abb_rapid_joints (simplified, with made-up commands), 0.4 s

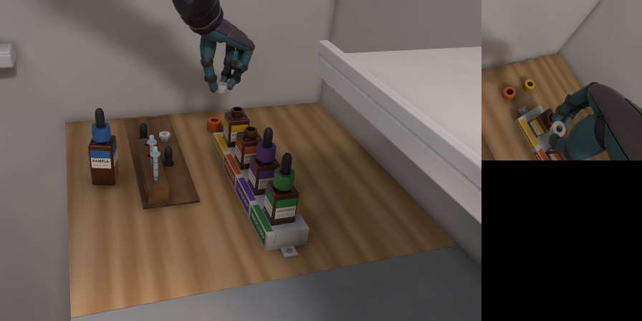R joints 43 42 23 95 -18 11 -3, 600 -215 170, 0 1 -100, 98 -18 0, 16, tips 15 30 124, 24 60 126, 7 62 126, -10 42 56, -22 42 51. Torso joints 791. Base. Camera -84 -709 534, 71 46 -53, 57 -82 7
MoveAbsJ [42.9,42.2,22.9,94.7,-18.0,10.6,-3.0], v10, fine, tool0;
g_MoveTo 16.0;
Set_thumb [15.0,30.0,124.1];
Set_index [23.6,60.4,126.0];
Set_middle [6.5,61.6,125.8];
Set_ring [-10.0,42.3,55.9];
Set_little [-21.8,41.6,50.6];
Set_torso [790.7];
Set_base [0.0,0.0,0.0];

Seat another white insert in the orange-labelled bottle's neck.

MoveAbsJ [51.4,49.1,25.3,88.2,-18.1,12.5,-8.4], v200, fine, tool0;
g_MoveTo 1.4;
Set_thumb [15.8,38.7,121.8];
Set_index [23.1,55.5,124.1];
Set_middle [6.3,57.6,123.8];
Set_ring [-10.5,41.8,56.4];
Set_little [-21.0,40.8,51.2];
Set_base [-0.1,0.1,0.0];
